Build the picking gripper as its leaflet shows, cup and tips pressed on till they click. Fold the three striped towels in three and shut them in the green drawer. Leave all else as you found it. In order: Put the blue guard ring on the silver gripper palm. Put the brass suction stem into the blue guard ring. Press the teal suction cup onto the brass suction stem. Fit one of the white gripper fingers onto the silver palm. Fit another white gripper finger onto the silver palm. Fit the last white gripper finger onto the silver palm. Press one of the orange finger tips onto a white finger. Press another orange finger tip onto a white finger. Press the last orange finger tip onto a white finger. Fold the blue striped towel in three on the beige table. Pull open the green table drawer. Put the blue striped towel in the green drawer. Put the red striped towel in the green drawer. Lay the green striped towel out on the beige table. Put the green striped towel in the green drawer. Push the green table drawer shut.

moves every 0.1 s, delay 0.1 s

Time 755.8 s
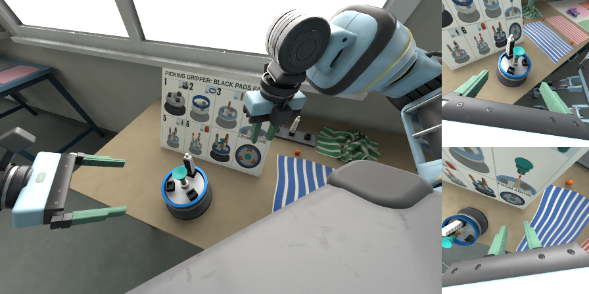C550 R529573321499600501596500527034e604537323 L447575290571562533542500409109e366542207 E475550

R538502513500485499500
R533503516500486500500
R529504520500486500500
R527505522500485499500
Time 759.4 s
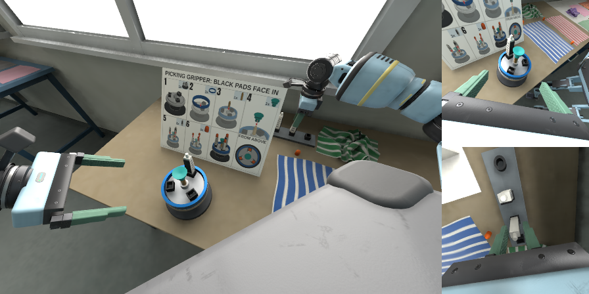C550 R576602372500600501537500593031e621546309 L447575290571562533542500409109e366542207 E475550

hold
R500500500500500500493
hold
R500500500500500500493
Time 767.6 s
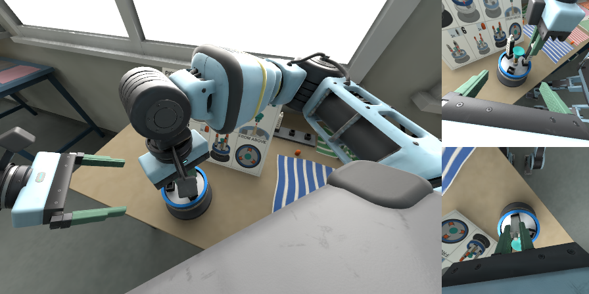C550 R481582292503600497423500436017e546539332 L447575290571562533542500409109e366542207 E475550

R500501500
hold
hold
hold
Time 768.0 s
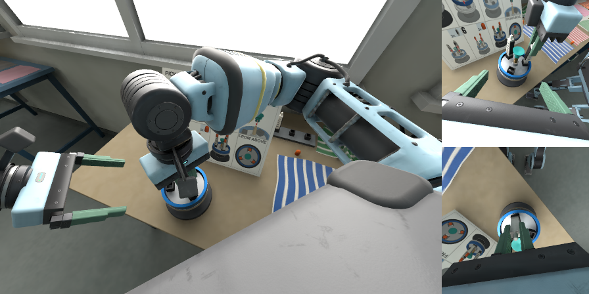C550 R481583293503600497423500436017e546539332 L447575290571562533542500409109e366542207 E475550

hold
R500502500
R500504500
R500505500
R500505500
R500505500
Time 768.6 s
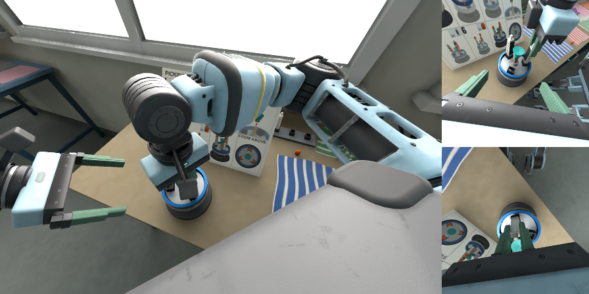C550 R481584293503600497423500436017e546540332 L447575290571562533542500409109e366542207 E475550

R500504500
R500503500
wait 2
R500501500
R500500500
hold
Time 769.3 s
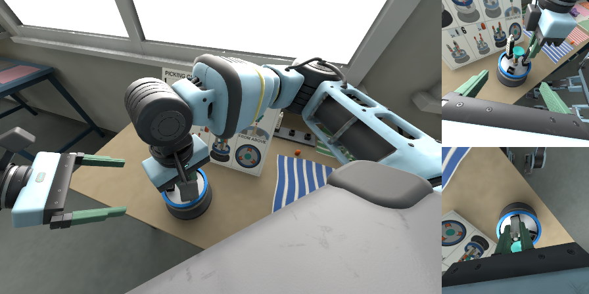C550 R481585293503600497423500436017e546541332 L447575290571562533542500409109e366542207 E475550

hold
R500500500500500500517
hold
hold
hold
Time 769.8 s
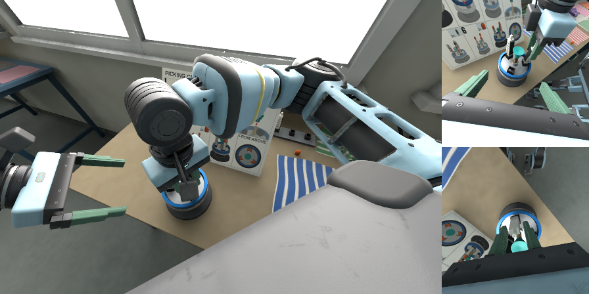C550 R481585293503600497423500436034e546541332 L447575290571562533542500409109e366542207 E475550

hold
hold
hold
hold
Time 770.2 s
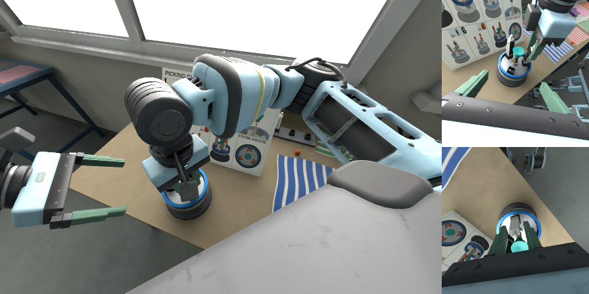C550 R481585293503600497423500436034e546541332 L447575290571562533542500409109e366542207 E475550

R500494500
R500488500
R500480500e499485499
R502474500e501481499
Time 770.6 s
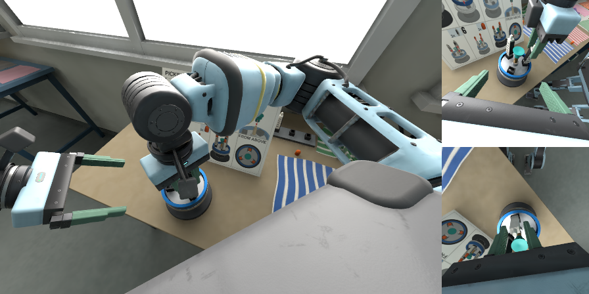C550 R481583293503600497423500436034e546540332 L447575290571562533542500409109e366542207 E475550

R506473502500503500500
R512476504501507501500e514479500
R521485507501511501500e526477501
R527494509501515501500e533485501
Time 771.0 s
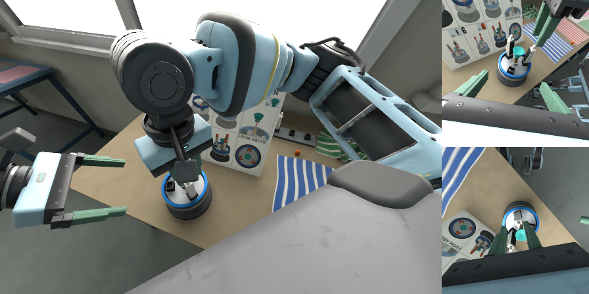C550 R484572294502600498420500440034e549531332 L447575290571562533542500409109e366542207 E475550

R530498510501517501500
R530499510501517500500
R530500510501517500500
R529501511501517501500
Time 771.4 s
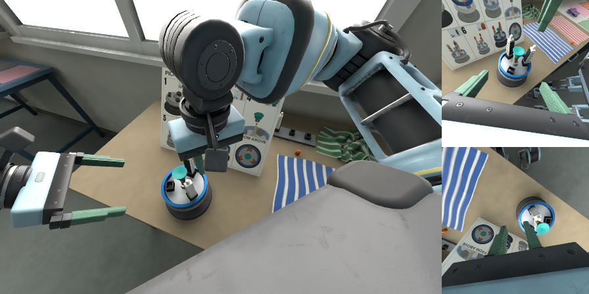C550 R496570298500600499408500461034e564527332 L447575290571562533542500409109e366542207 E475550

R527501512500517500500
R526501512500517500500e533499494
R525501513500517500500
R525501513500517500500
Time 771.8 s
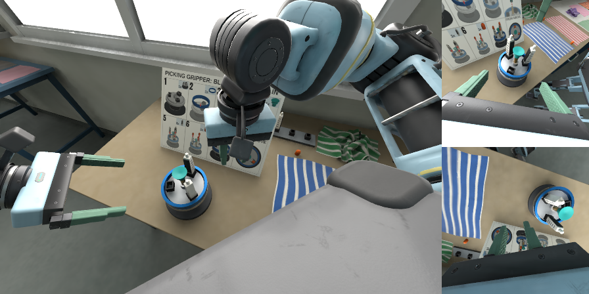C550 R508571303499600500401499486034e580528331 L447575290571562533542500409109e366542207 E475550

R525502513500517499500
R525502513500518499500
R525502513500518500500
R525501513500517500500
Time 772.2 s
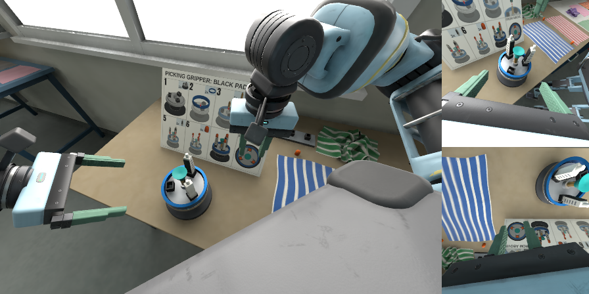C550 R519571309500600500401500513034e593530327 L447575290571562533542500409109e366542207 E475550

R525501513500517500500
R524502514500517500500
R524502514500517499500
R525501513500517499500
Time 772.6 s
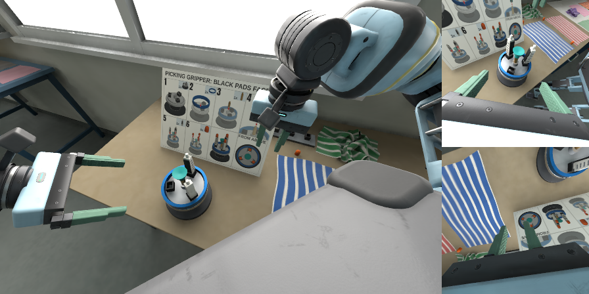C550 R530572315499600500408499539034e606533321 L447575290571562533542500409109e366542207 E475550

R525501513500517500500e524502482
R523501512500516500500e523501483
R514501507500510500500
hold
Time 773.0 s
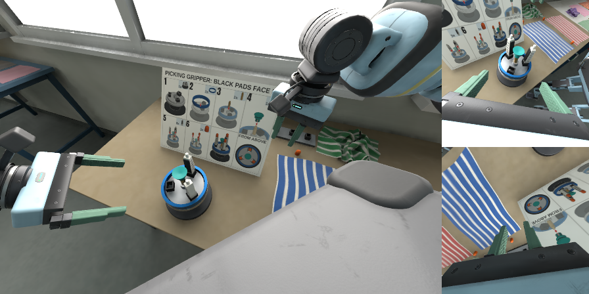C550 R541572321500600500421500562034e616534314 L447575290571562533542500409109e366542207 E475550

hold
hold
R510501507500507500500
R521503513500515500500
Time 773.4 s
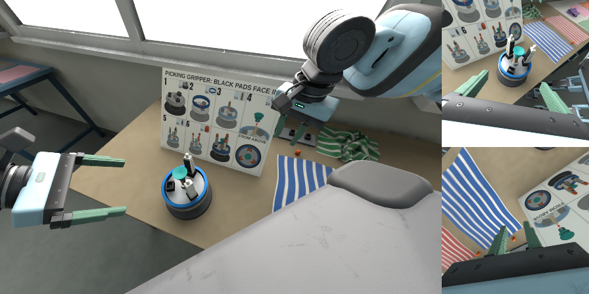C550 R542573321500600500423500564034e617534313 L447575290571562533542500409109e366542207 E475550

R524504515500517500500
R523505516500517500500
R522506517500517500500
R522506517500517500500
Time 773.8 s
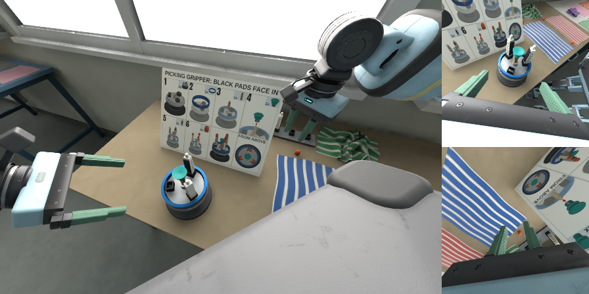C549 R551574328500600500441500580034e624537307 L447575290571562533542500409109e366542207 E475550

R522506517500518500500
R522506517500518499500
R521506517500517499500
R521506516500517500500
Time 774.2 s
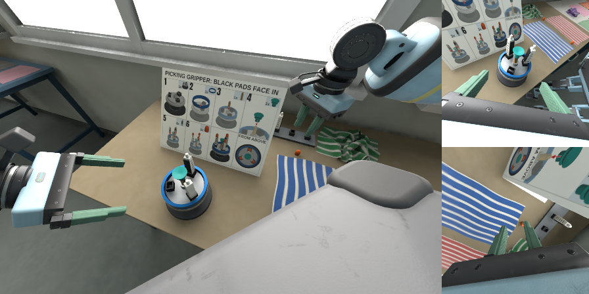C549 R561577336500600500465500593034e628539302 L447575290571562533542500409109e366542207 E475550

R522506516501517500500
R522506517501517500500
R520507519500517500500
R519508521500517500500
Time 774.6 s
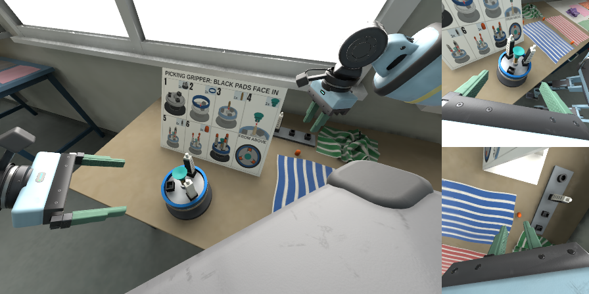C549 R570580343500600500490500599034e631540298 L447575290571562533542500409109e366542207 E475550

R515510526500517500500
R511512532500516500500
R506515537500516499500
R502516539501516499500e484498522
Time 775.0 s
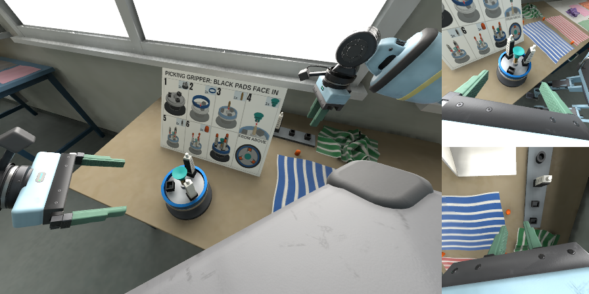C549 R577584355499600500516501599034e630541300 L447575290571562533542500409109e366542207 E475550

R493516537501513500500
R485513532501509500500
R479511524
R477508517501501500500
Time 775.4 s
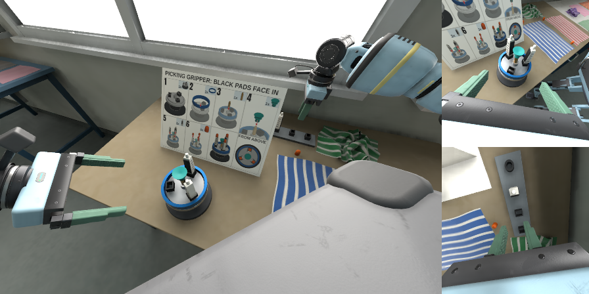C550 R574591371500600499536501593034e621541310 L447575290571562533542500409109e366542207 E475550

R481505510
R487504505
R493502503
hold
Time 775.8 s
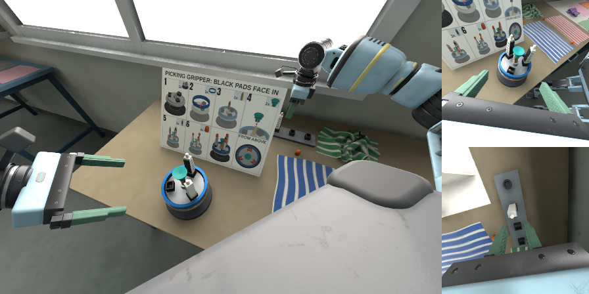C550 R566594376500600500536500593034e615541316 L447575290571562533542500409109e366542207 E475550

hold
hold
R499501500
R497503501
R494505502
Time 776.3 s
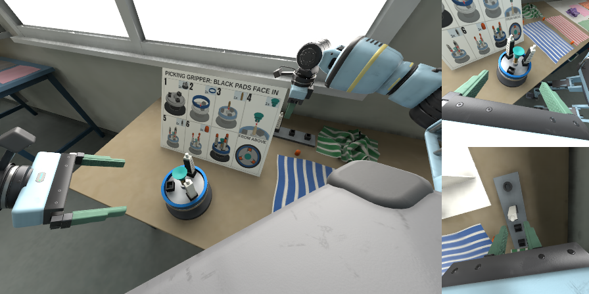C549 R565594376500600500536500593034e614541316 L447575290571562533542500409109e366542207 E475550

R491507503500500500497
R491509503
R492509503
R494510502
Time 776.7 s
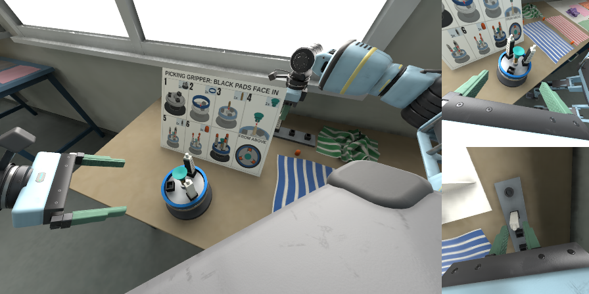C550 R562598377500600500536500593031e612542318 L447575290571562533542500409109e366542207 E475550

R497511501
R499509501
R499506501
hold
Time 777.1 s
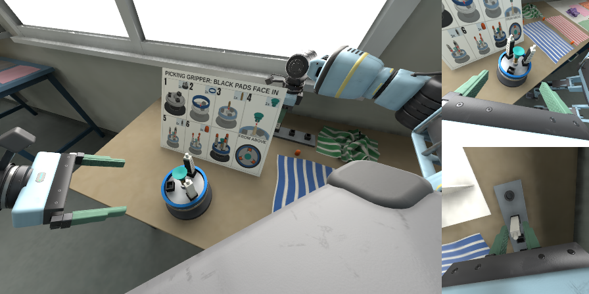C550 R560602378500600500536500593031e610544319 L447575290571562533542500409109e366542207 E475550

hold
hold
R500500500500500500493
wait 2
R500500500500500500493
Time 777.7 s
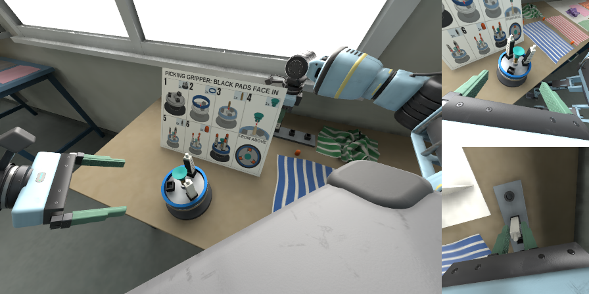C550 R560602378500600500536500593024e610544319 L447575290571562533542500409109e366542207 E475550

hold
R500500500500500500493
hold
hold
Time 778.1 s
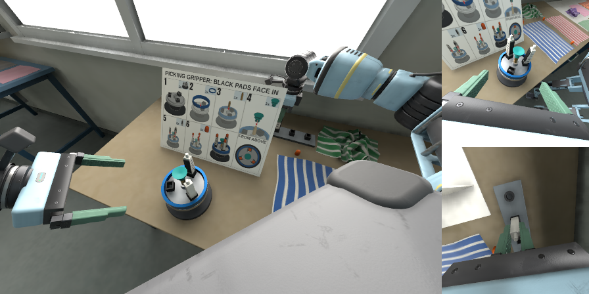C550 R560602378500600500536500593017e610544319 L447575290571562533542500409109e366542207 E475550

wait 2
R500496500
R500492500
R500487500
R501484499e502492498
R505482497e505491496
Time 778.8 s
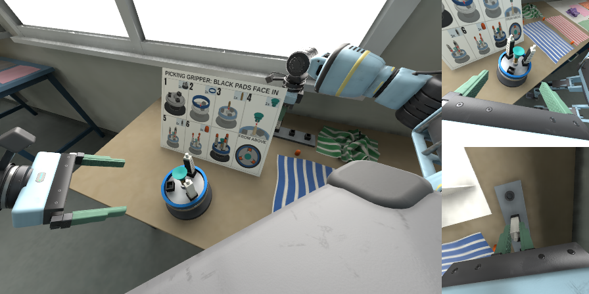C550 R560599378500600500536500593017e610543319 L447575290571562533542500409109e366542207 E475550

R511482495
R521485490
R529487485
R531489480
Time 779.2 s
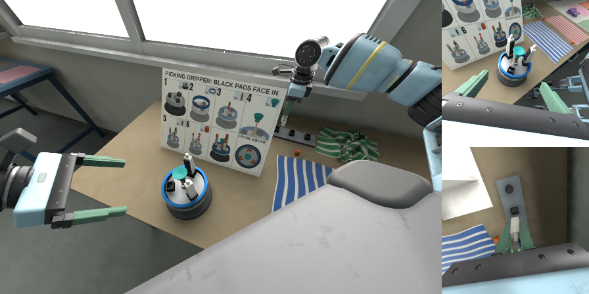C550 R566592376500600501536499593017e615541316 L447575290571562533542500409109e366542207 E475550

R527487475499500500500
R517485470499499500500
R509484465499497500500
R502484461499496500500
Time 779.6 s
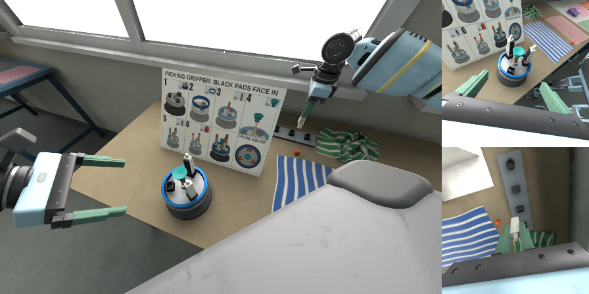C550 R577586365500600500536500593017e626540305 L447575290571562533542500409109e366542207 E475550

R496483460500496500500
R489484464500497500500
R481484467499496500500
R473485471499496500500
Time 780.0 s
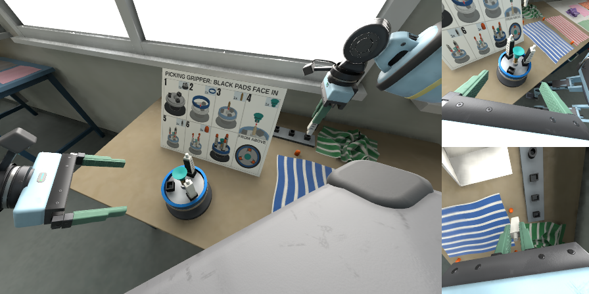C549 R576579348500600501531499595017e632540297 L447575290571562533542500409109e366542207 E475550

R467486474499496500500
R463487476499495501500
R463487477499495501500e485491519 Le500500501
R463486477500496500500e482487520
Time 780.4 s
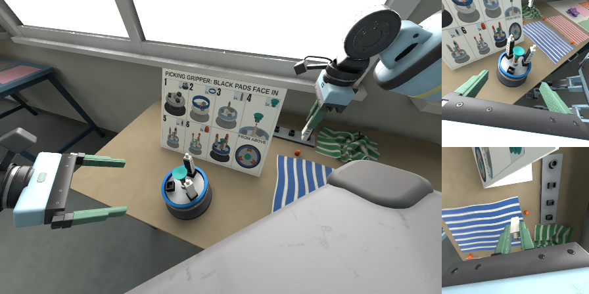C550 R563573336500600500524500597017e629539301 L447575290571562533542500409109e366542207 E475550

R463486477500496500500e480489522
R462488478499495501500e476489523
R461489481499495501500
R459490484500495501500
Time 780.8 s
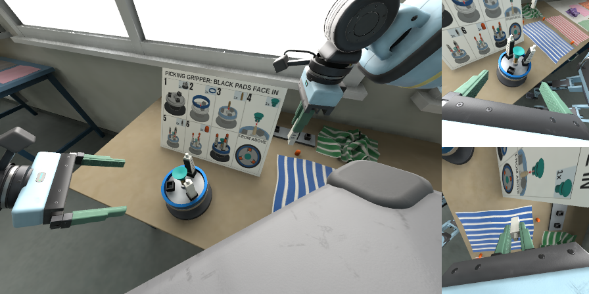C549 R547566326500600500517500598017e620533311 L447575290571562533542500409109e366541207 E475550

R458491486500494501500
R458491487500494501500
R458492488500494501500e461485519
R457492488500493501500e460486517
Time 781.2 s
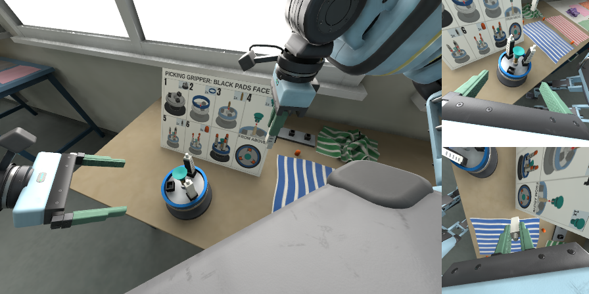C550 R529562319499600500509500600017e603528322 L447575290571562533542500409109e366542207 E475550

R457492487500493501500e458488515
R457492488500494502500e458487511
R457492488500494502500
R458493488500494501500
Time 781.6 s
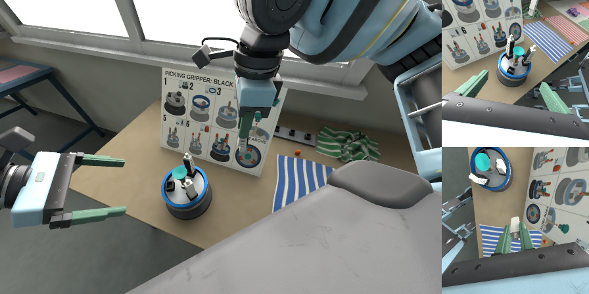C550 R509558313498600500499500600017e584521328 L447575290571562533542500409109e366541207 E475550

R457493488500494501500
R457496487500495501500
R457498487500496501500
R457500487500496501500e458492496
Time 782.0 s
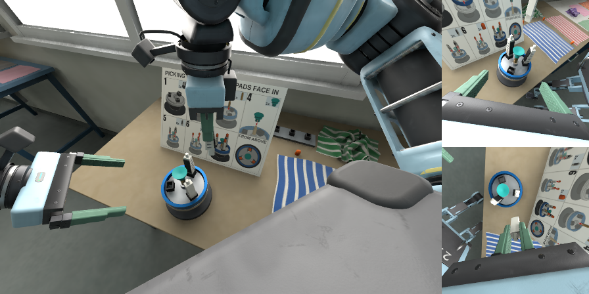C550 R491556307497600499490500600017e564517330 L447575290571562533542500409109e366541207 E475550

R458501487500496501500
R460503487500496501500
R463508489500497501500
R473515492500498501500
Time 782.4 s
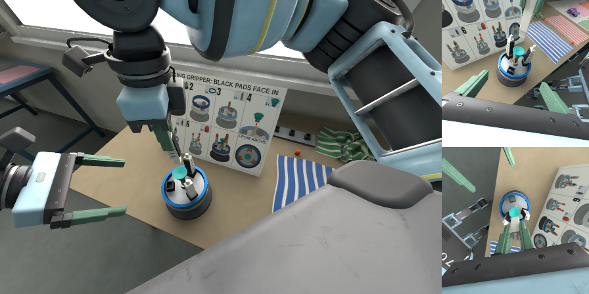C549 R472556301496600499484500599017e546516327 L447575290571562533542500409109e366541207 E475550

R483522495
R493526498
R498528500e499512503
R500524500e501510503
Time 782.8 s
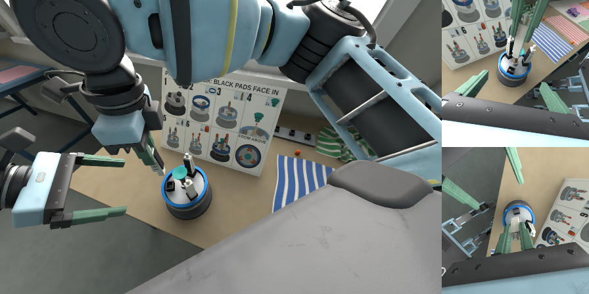C549 R464565299496600499482500598017e538520327 L447575290571562533542500409109e366541207 E475550

R500519500e499509502
R500513500e500504501
R501509500e501503501
R501504500e501503501
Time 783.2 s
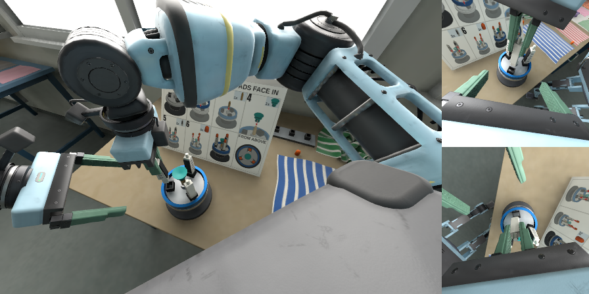C549 R463574299495600499482500598017e538524328 L447575290571562533542500409109e366541207 E475550

hold
hold
R499501500
R499504500
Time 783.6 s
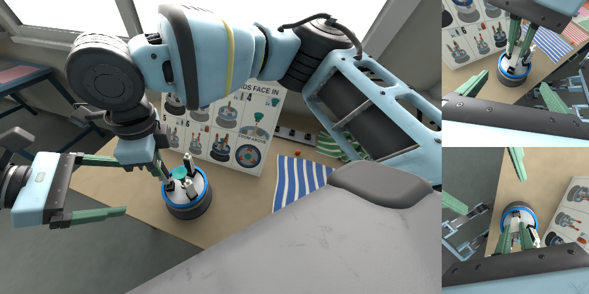C550 R464575299495600499482500598017e538524328 L447575290571562533542500409109e366541207 E475550

R500507500
R500508501
R499509501
R499509500
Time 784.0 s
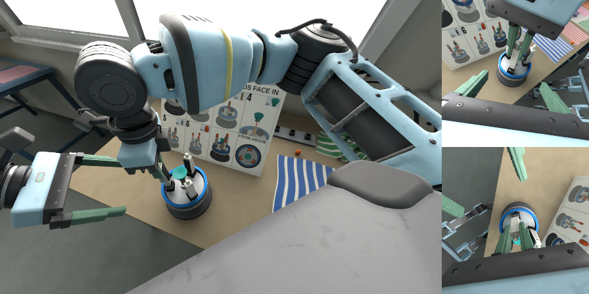C550 R463578299495600499482500598017e538526328 L447575290571562533542500409109e366541207 E475550

R499507500501500500500
R500505500
hold
hold
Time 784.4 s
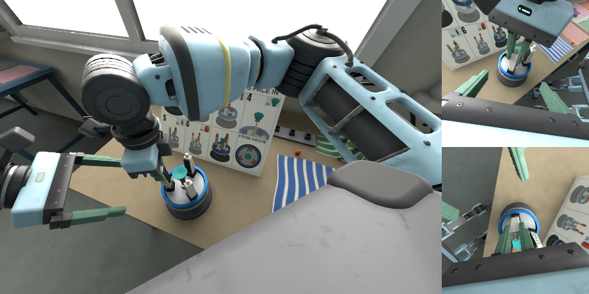C550 R463581299495600500482500598017e537527328 L447575290571562533542500409109e366541207 E475550

hold
R500501501
hold
R500503500
R500503500
